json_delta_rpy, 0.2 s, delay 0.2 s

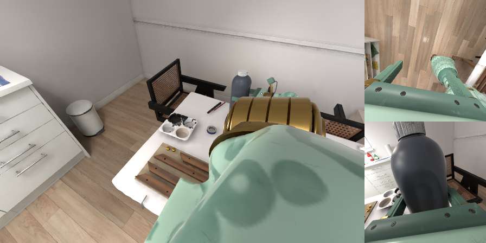R 155 -763 923, 96 -15 -22, -16 -99 -1, 85. L 385 433 1181, 0 0 -100, 0 -100 0, 110. Base. Head -62 45. Camera 109 -71 1363, 33 -62 -71, -88 -47 0

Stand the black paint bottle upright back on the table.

{"right": {"position": {"x": 0.5, "y": 0.0, "z": -2.6}, "grip": 0.76}}
